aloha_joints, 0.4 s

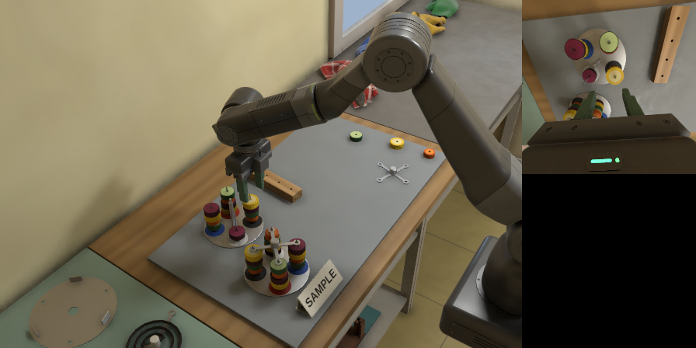R joints -19 48 66 0 66 19, 648 130 138, 0 0 -100, 0 -100 0, 48. Torso joints 449. Base. Camera -3 862 983, 50 -59 -63, -79 -60 -6
[-0.325, 0.846, 1.149, 0.002, 1.143, 0.324, 0.44, 0.449, 0.000, 0.000, 0.000]

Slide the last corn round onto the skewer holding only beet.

[-0.179, 0.767, 1.286, 0.001, 1.088, 0.179, 0.46, 0.449, 0.000, 0.000, 0.000]
